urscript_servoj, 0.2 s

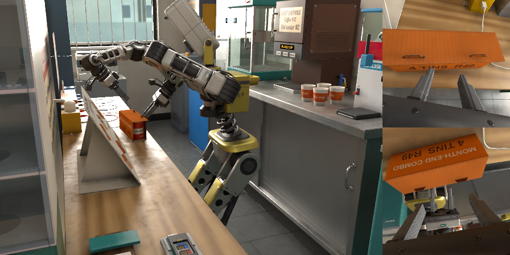R joints 116 19 -118 70 -36 115 38, 402 -140 181, -64 -9 -77, 14 -99 0, 80. L joints 120 -19 -102 114 73 -84 -51, 300 -132 90, 66 -9 -74, -13 -99 0, 45. Torso joints 347. Base. Camera 592 1490 505, -29 -92 -28, -95 30 -1
servoj([2.0258, 0.3334, -2.0560, 1.2187, -0.6369, 2.0077, 0.6679]) # right
rq_move(69) # right
servoj([2.0896, -0.3364, -1.7788, 1.9840, 1.2710, -1.4628, -0.8846]) # left
rq_move(152) # left
set_torso([0.347])
set_base([0.000, 0.000, 0.0000])

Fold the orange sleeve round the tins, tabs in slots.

servoj([2.0330, 0.3271, -2.0673, 1.2113, -0.6301, 2.0116, 0.6592]) # right
servoj([2.1400, -0.2748, -1.6895, 2.0538, 1.3372, -1.5132, -0.8976]) # left
rq_move(88) # left
set_base([0.000, 0.000, -0.0003])
